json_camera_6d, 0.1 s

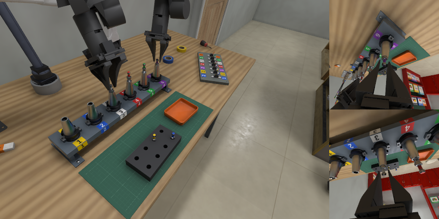R -169 -75 535, 35 87 34, 64 -49 59, 21. L -29 -202 685, -15 94 31, 98 17 -6, 21. Camera 472, 9 -72 -69
{"right": {"position": [-0.169, -0.075, 0.535], "rotation": [-0.682, -0.013, 0.731, 0.642, -0.489, 0.590], "gripper": 0.021}, "left": {"position": [-0.029, -0.202, 0.685], "rotation": [0.109, -0.294, 0.950, 0.983, 0.174, -0.059], "gripper": 0.021}}

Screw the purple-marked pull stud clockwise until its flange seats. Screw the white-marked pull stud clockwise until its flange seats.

{"right": {"position": [-0.170, -0.076, 0.538], "rotation": [-0.788, 0.078, 0.610, 0.463, -0.579, 0.671], "gripper": 0.025}, "left": {"position": [-0.027, -0.202, 0.685], "rotation": [-0.098, -0.317, 0.943, 0.994, 0.015, 0.108], "gripper": 0.025}}
